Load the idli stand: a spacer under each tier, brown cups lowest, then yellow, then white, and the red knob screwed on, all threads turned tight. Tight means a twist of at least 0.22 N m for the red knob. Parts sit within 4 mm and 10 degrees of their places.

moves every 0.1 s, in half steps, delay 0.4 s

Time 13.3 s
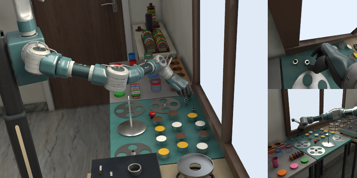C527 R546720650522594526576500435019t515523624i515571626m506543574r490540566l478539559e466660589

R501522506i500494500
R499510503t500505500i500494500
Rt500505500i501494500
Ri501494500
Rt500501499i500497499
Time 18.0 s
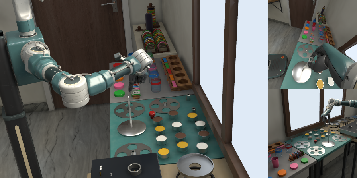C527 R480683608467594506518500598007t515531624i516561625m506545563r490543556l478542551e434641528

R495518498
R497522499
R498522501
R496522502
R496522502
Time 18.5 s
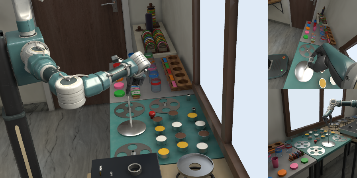C527 R477684605466594506518500598007t515531624i516561625m506545563r490543556l478542551e431640525

R496530502
R498540501
R498554501
R498564501e506504503
R496570502e507506505
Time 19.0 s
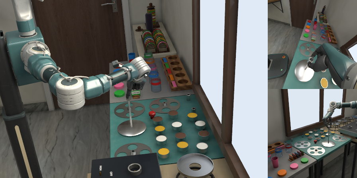C527 R477690605465594506518500598007t516531624i516561625m506545563r490543556l478542551e431641525

R499570503
R496574502
R498574501
R498570501
R498564501
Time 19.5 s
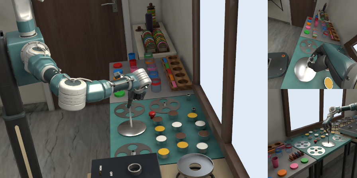C527 R477704605465594506518500598007t516531624i516561625m506545563r490543556l478542551e432643526

R496550502
R496536502t501510497i501491497
Rt500503499i500497499
R498504501t500499500i500501500
R498498501t500499500i500501500
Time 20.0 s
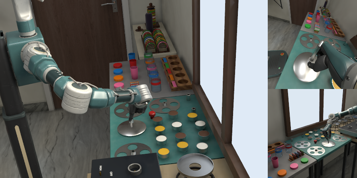C527 R477722605465593506518500598007t516531624i516561625m506545563r490543556l478542551e435648529

Rt500498500i500502500
Rt500498500i500502500
Rt500495500i500506500m500500502r500499501l500499501
Rt500494500i500507500r500500503l500499504
Rm500499507r500498506l500499503
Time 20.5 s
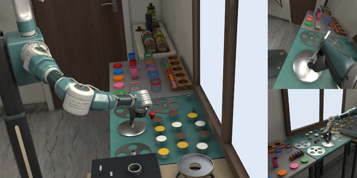C527 R477727605465594506518500598010t516529624i515563625m506545563r490543556l478542551e436650530

Rm500498508r500499503l501499505
Rm500499507r500497504l501499504
Rm500500502r500499505l501499504
Rm500500502
Rm500500502r500500502
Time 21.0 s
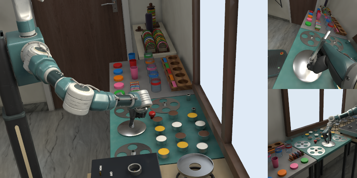C527 R477727605465594506518500598019t516523624i515570625m506544566r490542559l478540554e436650530

Rr500500501
Rm500501501
hold
hold
R504480503
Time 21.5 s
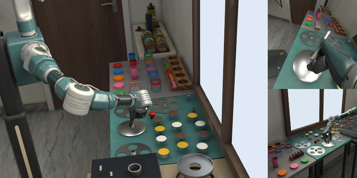C527 R477727605465594506518500598020t516522624i515571625m506543574r490540566l479539559e436650530

R511460503500498500500
R527434513501488502500
R537424528501476506500
R547430555500464509500t499501500
R545450578499458512500e591512599
R533480602498454513500e598516627
R515504619498454513500e587522640
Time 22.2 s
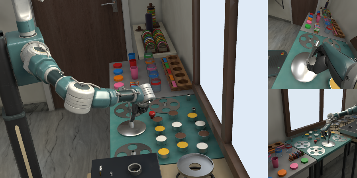C527 R480718607464593505513500599020t516522624i515571625m506543574r490540566l479539559e437649531

R486526625497464508500e563528625
R466536620497478504500
R450544603498490501500
R445544585
R453538556
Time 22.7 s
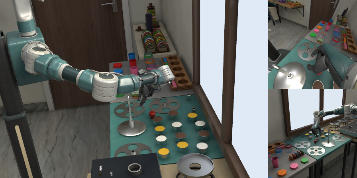C527 R489711629455589490477499597019t515523624i515571625m506543574r490540566l479539559e457653556

R468526533
R481516515
R490508507
hold
hold
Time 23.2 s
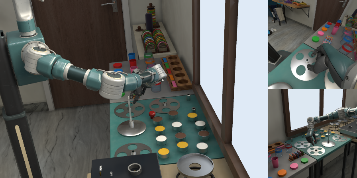C527 R478721650455588486470500595019t515523624i515571625m506543574r490540566l479539559e462660572

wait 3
R492514502e499504503
R486528503e497508504
R481538503e495516503
R485536501e495516503
R487530500
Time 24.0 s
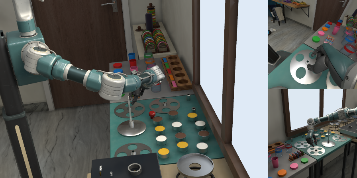C527 R477723651455588486470500595019t515523624i515571625m506543574r490540566l479539559e462661573

R491520500t500503500i499497500
R494512501t500505500i499495500
Ri500495500
R498500501t500504500i500494500
Rt500504500i500494500
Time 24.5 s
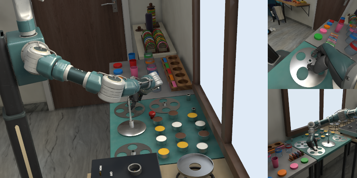C527 R473731651455588486470500596019t515523624i515571625m506543574r490540566l479539559e461664573

Rt500499500i500494500
Ri501494500
Rt501504499i501495499
Rt501512497i502490496m500500498r500500498l500500499
Rt501519495i502486494m500500497r500500497l500500497
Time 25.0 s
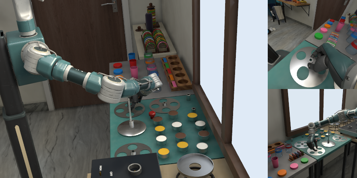C527 R473733651455588486470500595010t515529625i515563626m506544574r490540566l479539559e461665573

Rt501519495i502485494m500500497l501500497
Ri503484494m500500497r500500497
R496490502t502517495m500500497r500500497l501501498
R496474500m500500497l500500498
R497450499m500500497r500500497l500500498
R498428496m500500497l500500498
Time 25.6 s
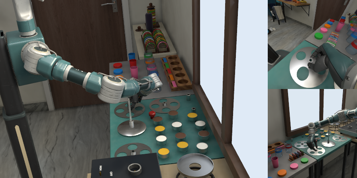C527 R473733651455588486470500595007t515529624i516560625m507544571r490540563l479539557e461665573

R498408496m500500497r500501497l500501498e508456480
R498394492500498500500
R498386488500496500500m500500497l500501498
R499386480m500501498r499501499
R499388473500496500500e497454472
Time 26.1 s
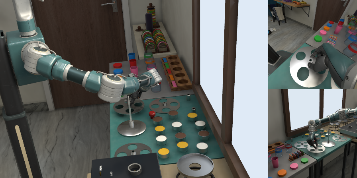C527 R473724651455588486470500595007t515530624i517560625m507544567r490540559l479539554e461661571

R503392462e496450471
R503398451t503517495m500500499r500501499l500501500e491454466
R504412435501498502500e481468456
R504434421501496502500e478476453
R505462411e475484452
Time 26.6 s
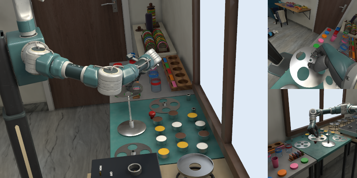C527 R473698646456589485468500595008t515530624i517560625m507545563r490541557l478541551e462650564

R506492413498498501500e474492455
R507510419498498501500
R504524435
R502526456
R500520479
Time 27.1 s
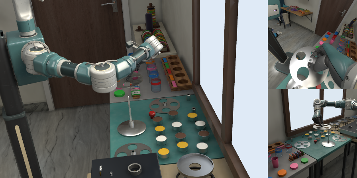C527 R475679629456589485466499594008t515530624i517560625m507545562r490542556l478542551e457641552

R500510491
R499504498
hold
hold
hold
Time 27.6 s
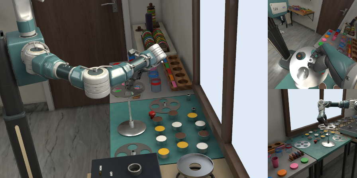C527 R477683615456588484465499594008t516530624i517560625m507545562r490542556l478542551e452642545

hold
Ri502485495r500501499
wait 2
R497498499499498498500
R497498495495498496500
R496500493494500497500
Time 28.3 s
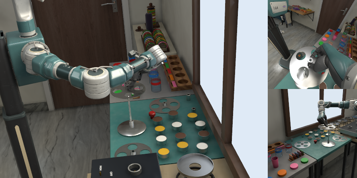C527 R477684614456588484465500594008t516530624i517561625m507545562r490543556l478542551e451642545

R497500490
R497500490
R498500488500498500500
R497500490
R497500490500498500500
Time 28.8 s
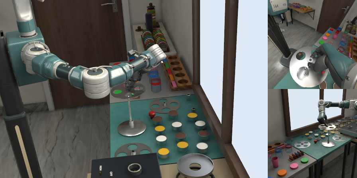C527 R477684613457589481465503594008t516530624i517561626m507545562r490543556l478542551e451642545

R497500490
R499500489
R499500489
R497502490500498500500
R497502490
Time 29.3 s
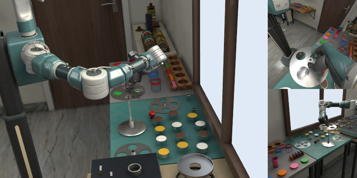C527 R477685610458588481463503593008t516530624i517561626m507545562r490543556l478542551e450642543

R498504492
R498506492t504517495
R497508495
R496508497
R497510499
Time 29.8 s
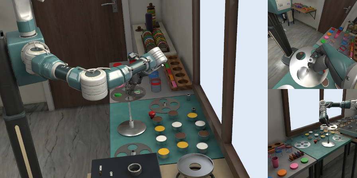C527 R477685607458588480463503593008t516530624i517561626m507545562r490543556l478542551e449642542

R498510501
R498510501
R496510502499500498500t501516495
R496510502
R496510502
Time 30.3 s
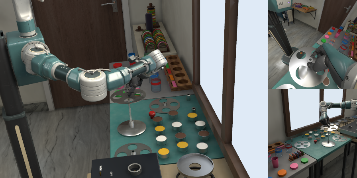C527 R477688606458588480463503593008t518530624i517561626m507545562r490543556l478542551e449643542

R498510501
R498510501
R496510502
R496510502
R496510502
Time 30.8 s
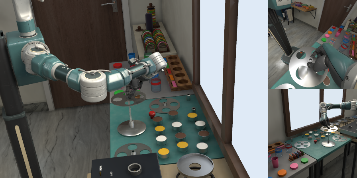C527 R477691606458589480463503593008t517530624i517561626m507545562r490543556l478542551e449644542

R498506501
hold
hold
hold
R496518502
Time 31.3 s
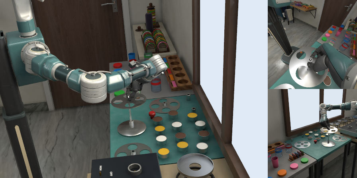C527 R477694606458589480463503593008t517530624i517561626m507545562r490543556l478542551e449645542

R496538502501502502500e502506504
R498556501t500516495i502483494
R498560501
R496566502
R496566502499500498500
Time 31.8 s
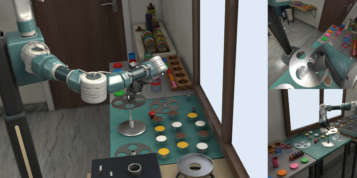C527 R477696606458589480463503593008t517530624i517561626m507545562r490543556l478542551e449645542

R498564501
R498558501
R498544501
R498530501t501512497i501487496
R496514502t500504499i500496499
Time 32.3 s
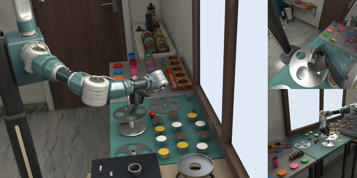C527 R477712606457588481464503593007t516530624i516561626m507545562r490543556l478542551e449650544

Rt500499500i500501500
R498498501t500499500
Rt500499500i500502500
Rt500498500i500502500
Rt500495500i500507500m500500502r500499501l500499501
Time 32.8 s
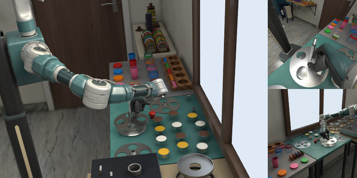C527 R477721606457588481464503593009t516529625i516562626m507545562r490543556l478542551e450654546

Rt500494500i500508500m500499506r500499502l500500503
Rt499496500i499506500m500498507r500498506l501498505
Rm500499507r500499504l500499503
Rm500500506r500498504l501498504
Rr500498503
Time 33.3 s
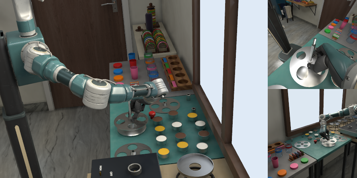C527 R477721606457588481463503593016t516525625i516567626m507545563r490542556l478541552e450654546

Rr500499503l501499503
Rm499500501r500500502
Rr500500502l500500502
Rr500500502
Rr500501501
